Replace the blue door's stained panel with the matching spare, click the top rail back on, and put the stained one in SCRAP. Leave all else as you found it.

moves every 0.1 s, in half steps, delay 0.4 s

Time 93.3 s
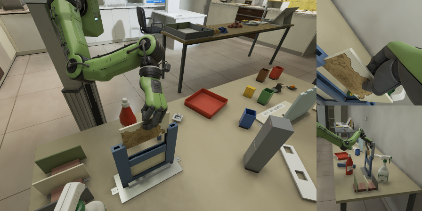C539 R494581330462590479548500412002t515538624i524555625m506555625r490540559e432562379

R494480508
hold
hold
hold
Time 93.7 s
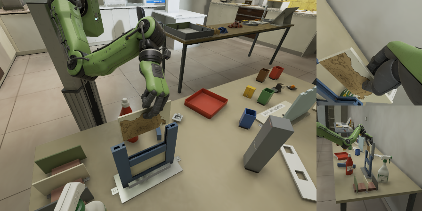C539 R494570331463590476551498414002t515538624i524555625m506555625r490542556e434558378

R500500500500500500500
R499500506
R501500532501494503500
R506506566501486503500
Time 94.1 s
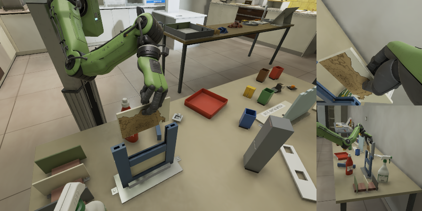C539 R494569331464590475551496414002t515538624i524555625m506555625r490542556e433558377

R510522589501480503500
R512538599504474502500
R514546598504472500500
R513552595505472498500
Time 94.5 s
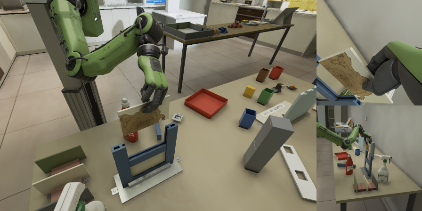C539 R494569334464590475552497415002t515538624i524555625m506555625r490542556e433559378

R513556592506472497500
R513556592507470495500t500510497i499496499m500494497r500501500
R513556595510470494500
R511556596510470494500
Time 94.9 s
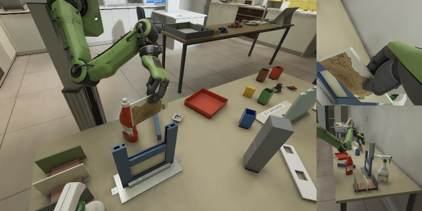C539 R497577356470590469569498428002t515538624i524555625m506555625r490542556e431568384

R511556596510468494500
R510558593511468492500
R510558593511468492500
R508554592513470493500
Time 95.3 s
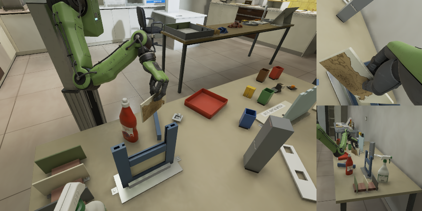C539 R499590376480593469583499445002t515538624i523555626m506555625r490543556e426580393

R507548581510474494500
R505538564507480495500
R503520538504488497500
hold
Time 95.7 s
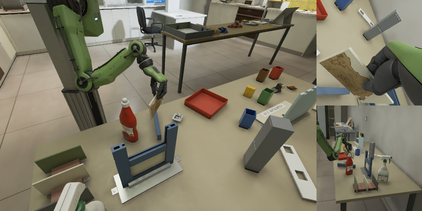C539 R502603396493596473594498467002t515538624i523555626m506555625r490543556e419590405

hold
hold
hold
R499500502
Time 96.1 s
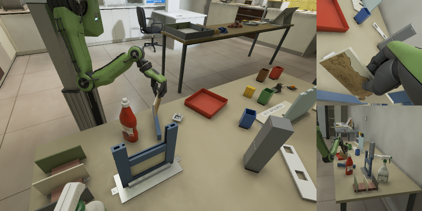C539 R503609407498597476598496479002t515538624i523555626m506555625r490543556e414595415

R501500503
hold
R500500500500500500500
hold
hold
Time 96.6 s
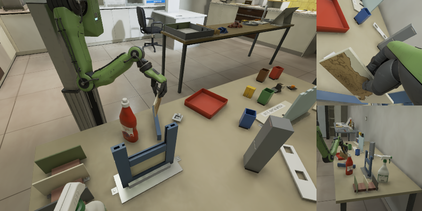C539 R503609407498597477598496479002t515538624i523555626m506555625r490543556e414596416

B501500501
B507500505
R502500501 B518500514
B532501524
B544501533
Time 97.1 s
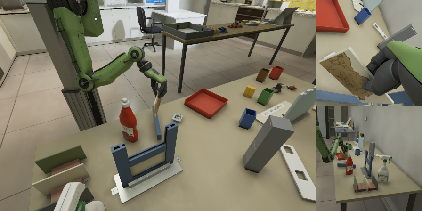C539 R503609407498597477598497479002t515538624i523555626m506555625r490543556e414596416

R512504503 B553502539
B559502544
B562503545
B562503545
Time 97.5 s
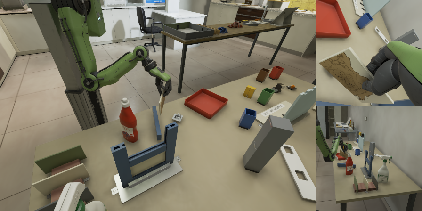C539 R512609411500597477598496483002t515538624i523555626m506555625r490543556e425596417

B559502543
Rt499510497i500497499m500493497 B553502537
B544502532
B533501525
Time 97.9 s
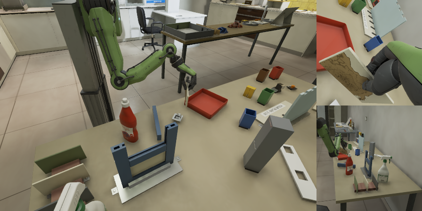C539 R547609428502597477600497495002t515538624i523555626m506555625r490543556e459596422

B520501514
hold
R492496497
hold
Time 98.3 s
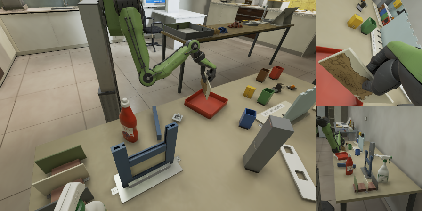C539 R577610448505597477600497507002t515538625i524555626m507555626r490543556e489596431

hold
hold
hold
hold
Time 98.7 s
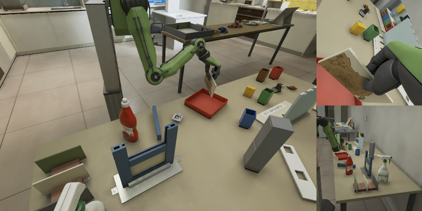C539 R582609452505597477599497510002t515538625i524555626m507555626r490543556e496596433

hold
hold
hold
R504510501501506510500
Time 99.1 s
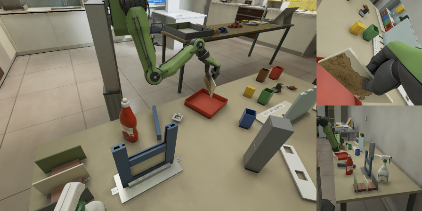C539 R582609452506597477599497510002t515538625i524555626m507555626r490543556e495596433

R507520501504514518500
R507526501505518526500
R507530501504520530500
R508532500505522531500t500511496m498493496
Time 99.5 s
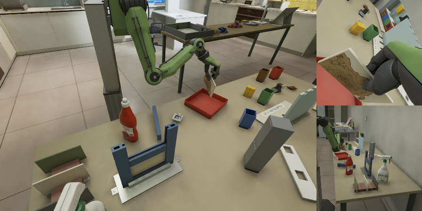C539 R582609452506597477599496510002t515538625i524555626m507555626r490543556e495596433

R508532500504522530500
R507532501504522530500
R507532501503522531500
R507532501503520531500
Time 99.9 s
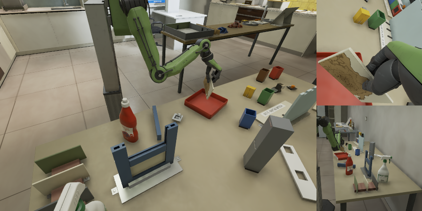C539 R583615453486597481599514498002t515538625i524555626m507555626r490543556e503594438

R507534501501520530500
R504534501501522530500
R503534500500522528500
R501536499498522530500
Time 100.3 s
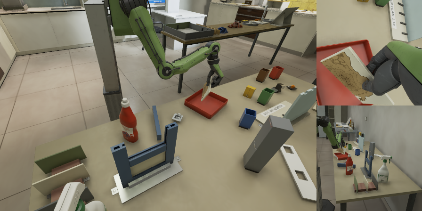C539 R583622453461591489591537482002t515538624i524556626m505554625r490543556e513591444

R500538497498522530500
R500538497498518527500
R499536499498516524500
R497534500498512516500
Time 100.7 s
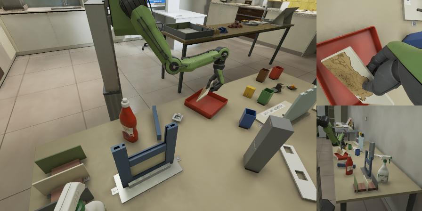C539 R583629454440580498576557469002t515538624i524556626m505554625r490543556e523585448

R497534500500506506500
R497536500501502501500
R499536499
R500522500
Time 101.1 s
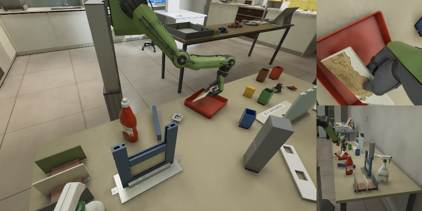C539 R583637454424565507557571459002t515538624i524556626m505554625r490543556e533577452

R500508500
hold
hold
hold
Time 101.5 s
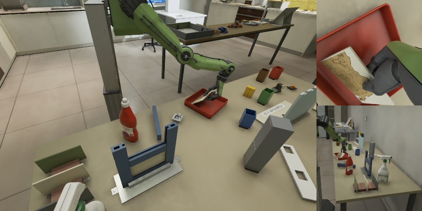C539 R582644454422562510553573457002t515538624i524556626m505554625r490543556e537573453

hold
R500500497
hold
hold
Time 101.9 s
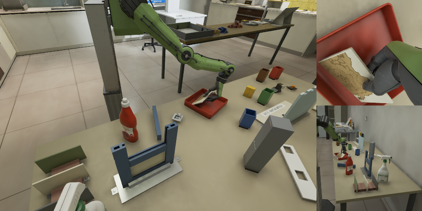C539 R582645454423563510554573458002t514538624i524556626m506555625r490543556e537573453

hold
R507500493500500497500t500505498i499498499m500496498
R514502489499500493500t499500500i500499500m500499500
R511502492499502490500t500499500i500502500m500502500
R504504496499502490500t500498500i500503500m500503500
R500504497497502489500t500497500i500505500m500504500
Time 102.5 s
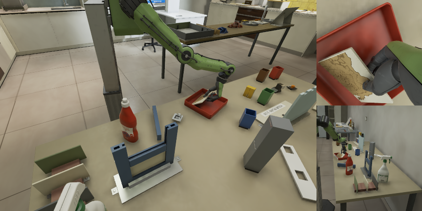C539 R583645454423563510554573457002t514538624i524556626m506555625r490543556e537573453

R499506499497502489500t500492500i500508500m500508500r500499502
R497506500499502487500t501485500i500515500m500515500r500498506
R497506500499502487500t501484500i500516500m500516500r500497507
R497506500499502487500r500499506
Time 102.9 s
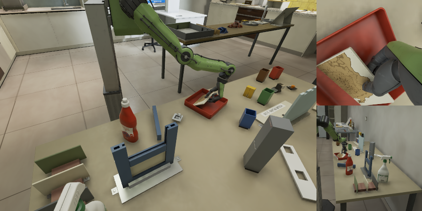C539 R585646452427567510558569456006t514536624i524557626m506557626r490543556e536574452

R499506501499502484500r500500504
R497508503499502484500r500500503
R496508501500502486500m501500499
R496508501500502486500
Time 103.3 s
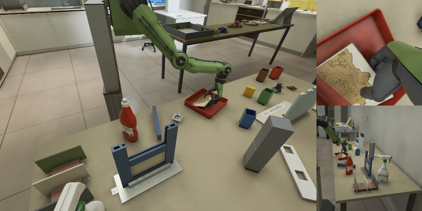C539 R585648452434574509563562454035t515522625i524572626m506573626r490541561e529580450

R494510503500502486500
R494508503502500484500
R496506501502500484500
R501504499502502484500
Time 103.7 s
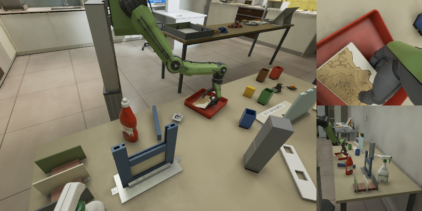C539 R585649452442581510569555453045t515517624i524577626m506577626r490540566e523585448

R507504493500500483500
R511506489500498483500
R511506489500500486500
R507504493500500492500
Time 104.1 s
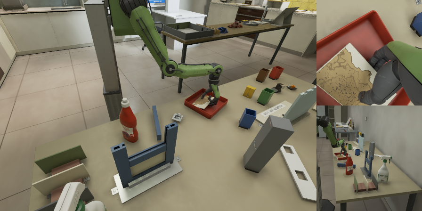C539 R584651452452587510575547453045t515517624i524577626m507577625r490540566e516590446

hold
Ri500502500
R500502500500500500500
R500496500t500504500i500496500m500496500
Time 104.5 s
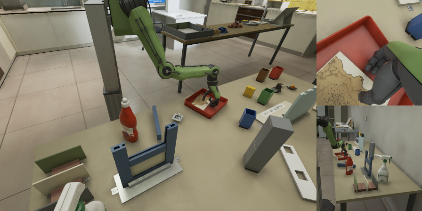C539 R587653450463592511580537453045t515517624i524575625m507577625r490540566e512592444

R499474499t500505500
R499446496497500500500t500505500i500495500m500496500
R499426482492498500500t500505500i500496500m500496500
R498416463489494500500t500504500i500497500m500496500
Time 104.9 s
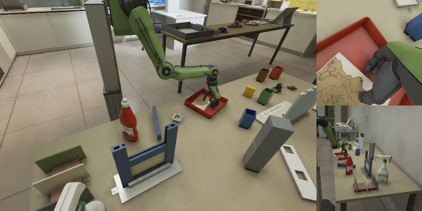C539 R587653450465593510581536453044t515517624i524575625m507577625r490540566e511592444

R498416446484494498500t500501500i500499500m499500500
R495418438483496497500t501507498i500496499m500497499r500500499
R494422433482496498500t500501500i500499500m500498500r500500501
R495424432482496498500t500505499i500498500m500498500r500500499
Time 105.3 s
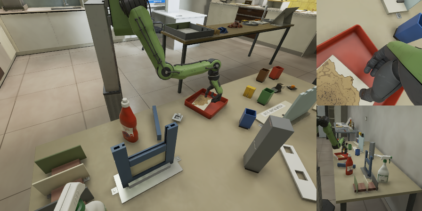C539 R587640447465593506581534453032t515523624i524569625m507571625r490540566e511592441

R496424431480496497500t500509498i499496499m500496499r500500497
R494422431479496498500t500498500i500501500m500500501r500500501
R492422429479496498500t500495501r500500502
R494422431477496497500r500500502
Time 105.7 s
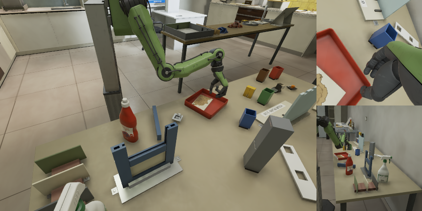C539 R586623433467594493584526452026t515527624i524567625m506568625r490540566e511589431

R494424431477496497500
R494424431476496498500
R492424432476496498500
R492426435476496498500
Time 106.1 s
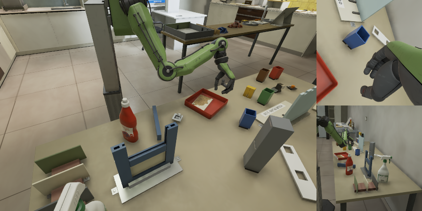C539 R585606417470592477586516451026t515527624i524567625m506568626r490540566e512583420

R492436443479498498500
R495450455483498497500
R497472475490500498500
hold
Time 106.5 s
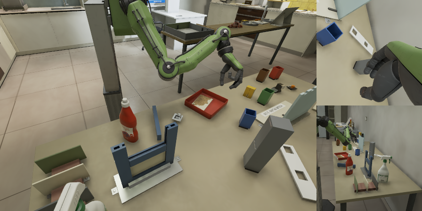C539 R584589402472587460587505452027t515526624i524568625m506568626r490540566e513575408

R500498500
hold
B499500499
B491500495
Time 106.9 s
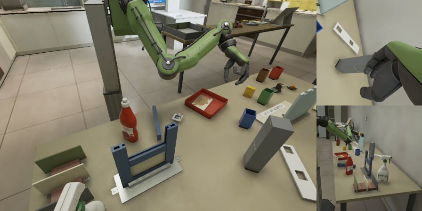C539 R583580393474583451588499452027t515526624i524568625m506568626r490540566e513569401

B476500487
B461500483
B451500482
B448500479
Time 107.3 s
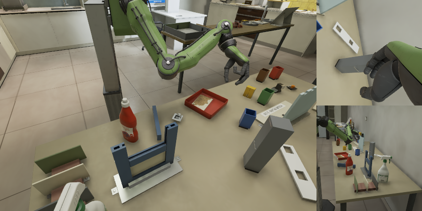C539 R582580393473583451587500451027t515526624i524568625m506568626r490540566e512569401

B451500479
B462500483
B477499491
B490499497
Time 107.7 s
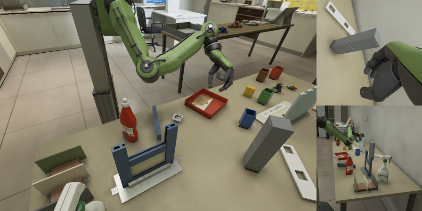C539 R557580379470583454583500445027t515526624i524568625m506568626r490540566e492569394

B490499487
B478500467
R491498495 B464501449
B455501441
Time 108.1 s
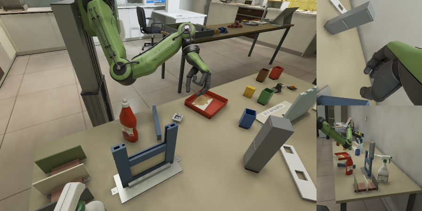C539 R536579371468584455581499441027t515526624i524568625m506568626r490540566e469569388

B453501439
B457501443
B466501453
B478500469
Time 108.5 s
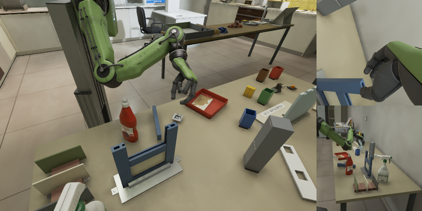C539 R514581358462583459574500433027t515526624i524568625m506568626r490540566e451568383

B491499486
R505502498 B499499488
B502499474
B501499456
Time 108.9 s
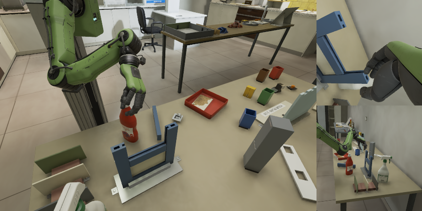C539 R473580344457583465563499422027t515526624i524568625m506568626r490540566e415569377

B500499442
B500499435
R494498500 B500499433
B500499437
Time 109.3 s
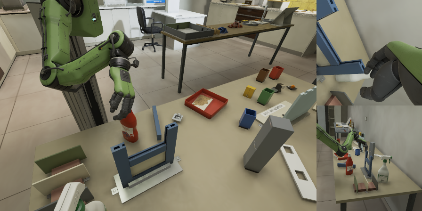C539 R465580338455583468558500418027t515526624i524568625m506568626r490540566e407569376

B500499445
B500499458
B499499475
R502500500
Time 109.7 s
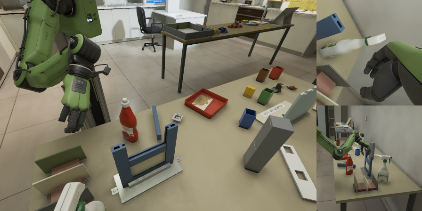C539 R434580326450583477541499409027t515526624i524568625m506568626r490540566e386568374

hold
R504500502
hold
hold
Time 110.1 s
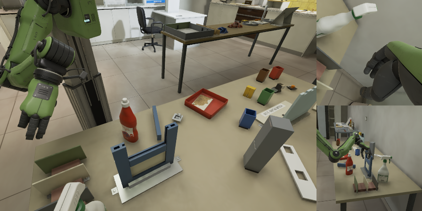C539 R416580321447583483531499405027t515526624i524568625m506568626r490540566e371569375

hold
R496530496500498500500 B500500500
R496564492500494500500
R492588490500492498500
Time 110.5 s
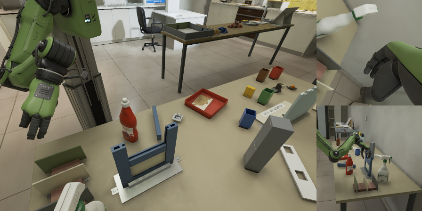C539 R417580322447583482531500405027t515526624i524568625m506568626r490540566e371569375

R490598490500490496500
R488602489500490496500
R488600489502490494500
R492598492502488492500
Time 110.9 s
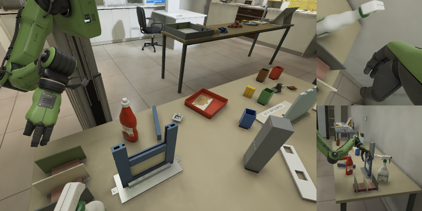C539 R416589320448583481534499406027t515526624i524568625m506568626r490540566e368570377

R494594494502488492500
R494580498504492492500
R498562500504496494500
R502534500502496496500
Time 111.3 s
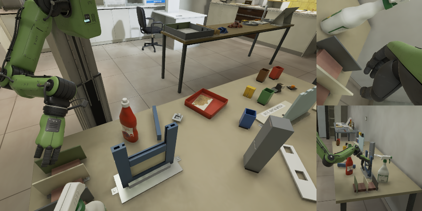C539 R414611318452585478540499409027t515526624i524568625m506568626r490540566e361575383

hold
R500500502500500500500
hold
R500502500t500502500i500498500m500497499
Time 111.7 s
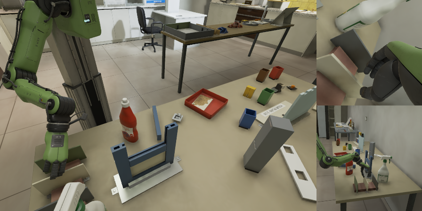C539 R413626317457588478545500411027t515526624i524568625m506568626r490540566e359578387

R500520498502498498500t500504500i500499500r500500499
R502540498504498496500t500503500i500498500m500496500r500500499
R500548500504498494500t500504500i500496500m500496500r500501500
R500546500504496494500t500503500m500496500r500500501
R500528500t500503500i500496500m500495500
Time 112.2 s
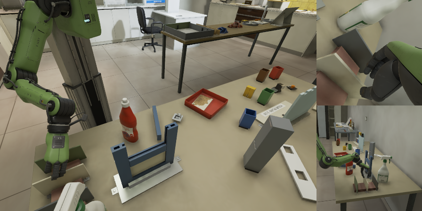C539 R413628317458588478546500411025t515527624i524567625m506567625r490540566e359579388

R500508500t500503500i500496500m500495500
Rt500503500i500496500m500495500
Rt500504500i500496500m500495500
Ri500496500m500495500
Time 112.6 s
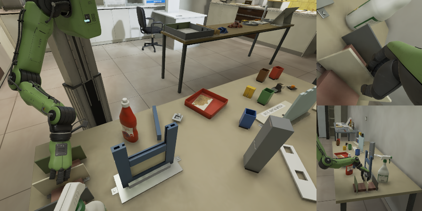C539 R413638317461590480548501412016t515531624i524563625m506562625r490540566e360581390

Rt499504500i500496500m500495500
Rt499499500i500495500m500499500
Ri500495500m500501499
Rt500502499i500498500m500498499
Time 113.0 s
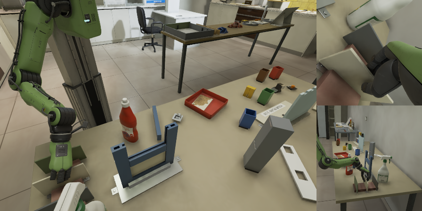C539 R413638317462590480548501412007t516535624i524558625m506556625r490540566e360581390

Rt501508498i499500499m500496499r500500498
R500496500t501511498i499499499m500495499r500500497
R502478502498500504500t501509498i499498499r500500497
R506456502498500506500m499495498r500500497
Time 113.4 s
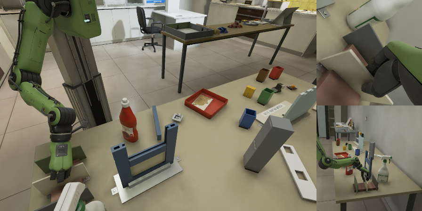C539 R413638317462590480548501412005t515534625i524554626m506554625r490540566e360581390

R506444504496500508500r500500497
R506440504496500508500m499495497r500500497
R508432502496504508500
R508420498496506506500t500507498r500501497
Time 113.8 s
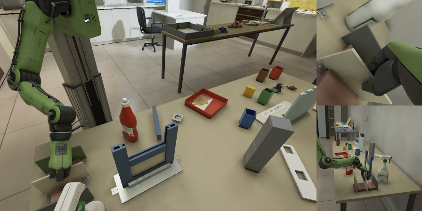C539 R413635317460589479548501412003t515536625i524555625m507554626r490540563e360581390

R508410494494508508500
R506404492494508508500
R506400490494510508500r500501499
R504402492496510506500
